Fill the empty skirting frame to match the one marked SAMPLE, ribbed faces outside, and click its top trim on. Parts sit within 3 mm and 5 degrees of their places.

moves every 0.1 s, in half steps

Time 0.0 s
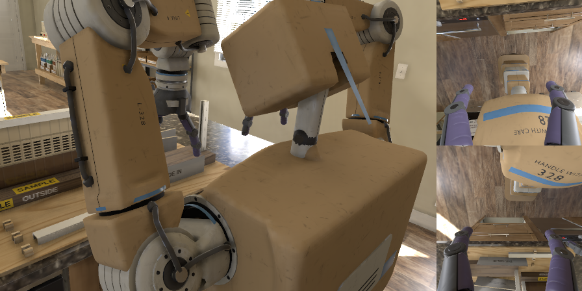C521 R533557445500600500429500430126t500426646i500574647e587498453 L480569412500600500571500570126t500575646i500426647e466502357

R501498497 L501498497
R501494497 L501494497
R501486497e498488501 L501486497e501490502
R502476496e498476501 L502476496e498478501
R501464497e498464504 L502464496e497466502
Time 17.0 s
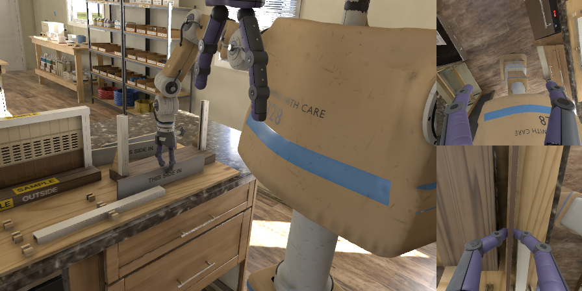C521 R462631527500600500571500429001t500492645i500509646e488509525 L504519355500600500455500589126t500575646i500426647e553453324

R502420499
R502394499
R499374503
R496368505
R494368506
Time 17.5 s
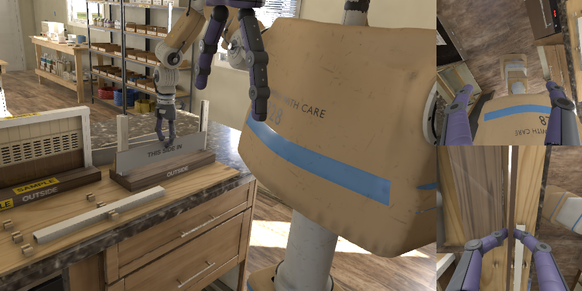C521 R462604528500600500571501429001t500492645i500509646e494487521 L504519354500600500455500589126t500575646i500426647e553453324

R491372505
R491370508
R491368508
R491370508
R491370508499504498500e523456468
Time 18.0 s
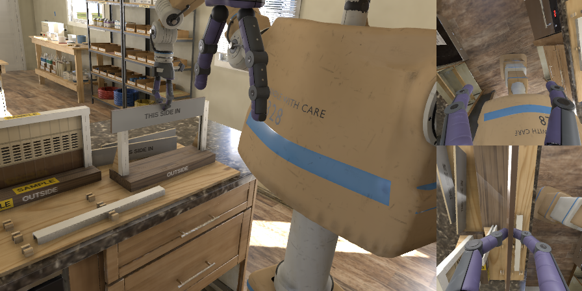C521 R459574530500600500571500429001t500492645i500509646e504467511 L504519355500600500455500589126t500575646i500426647e553453324

R491386512499524498500e522482490
R493406516500548500500e517502509
R499446519498570501500e505522525
R504480519498584501500e498530529
R504500519499590498500
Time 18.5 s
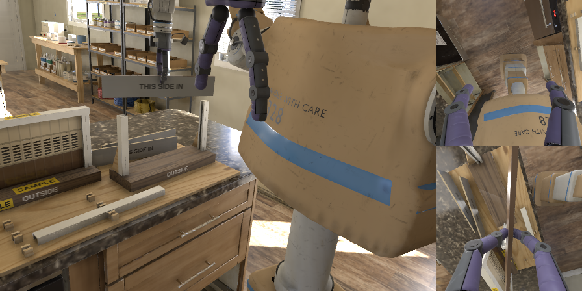C521 R457553535500600500533500406001t500492645i500509646e509468513 L504519355500600500455500589126t500575646i500426647e553453324

R506502518499592498500
R505500516500590500500
R507500517502592499500e493514511
R507500517502590499500e489512509
R507500519502590499500e488508503
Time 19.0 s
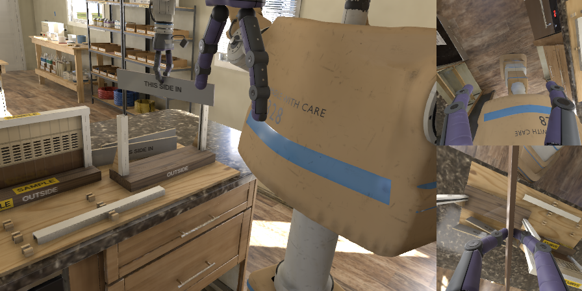C521 R458554539501600500460500408001t500492645i500509646e508472517 L504519354500600500455500589126t500575646i500426647e553452323

R504502519500590500500e490510503
R506500518500590500500e489506502
R506500518501590502500e493508504
R506500518501590502500e491506501
R506500518501592502500e490510503
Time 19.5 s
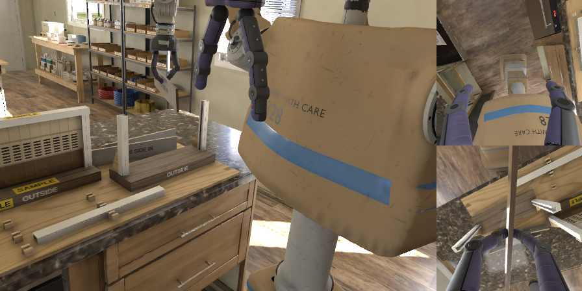C521 R458555544500600500406500466001t500492645i500509646e506474517 L504519355500600500455500589126t500575646i500426647e553453324

R506498518498592501500e490508503
R507500519497590502500t500529481i500455464e490508503
R508504521498588501500e491512508
R507516533498584501500e485522511
R508528546498574501500e479532515
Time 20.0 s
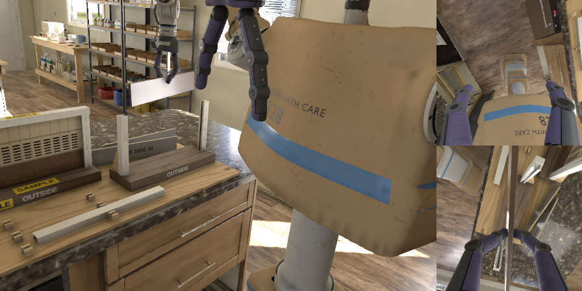C521 R459557551499600498414500551001t500492645i500509646e504477519 L504519354500600500455500589126t500575646i500426647e553452323

R509534548497546502500
R508528537499520503500
R505516520
hold
hold
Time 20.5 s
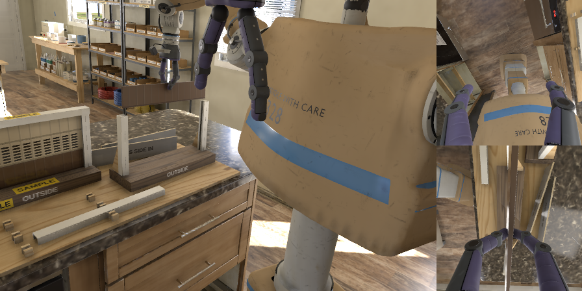C521 R459564560497600497427500569001t500492645i500509646e501483522 L504519355500600500455500589126t500575646i500426647e553453323

hold
hold
hold
hold
R505498497
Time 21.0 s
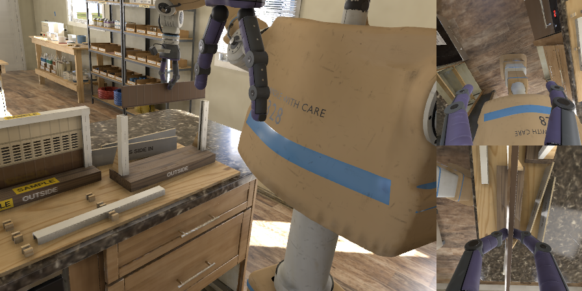C521 R459563559497600497427500568001t500492645i500509646e501483522 L504519355500600500455500589126t500575646i500426647e553453323

hold
hold
hold
hold
R506504499504502507500
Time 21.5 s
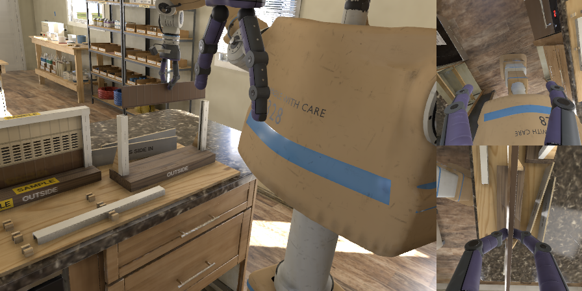C521 R459564559497600497427500568001t500492645i500509646e502483522 L504519354500600500455500589126t500575646i500426647e553453323

R506510499507502512500
R505514497506502510500
R506514499503500505500
R505514501
R506512503
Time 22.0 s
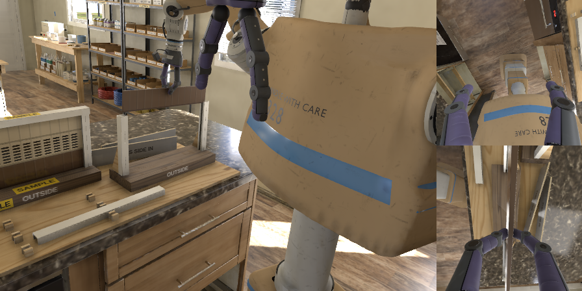C521 R460568560491600501428493569001t500492645i500509646e509485525 L504519354500600500455500589126t500575646i500426647e553453324

R505512501502500499500
R506516499503500498500
R501520495505500497500
R501522495504500495500
R502516496502500496500
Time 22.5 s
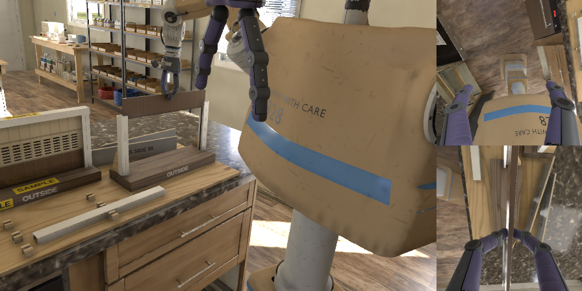C521 R460574559494600504428493569001t500492645i500509646e508487526 L504519354500600500455500589126t500575646i500426647e553453323

hold
hold
hold
hold
hold
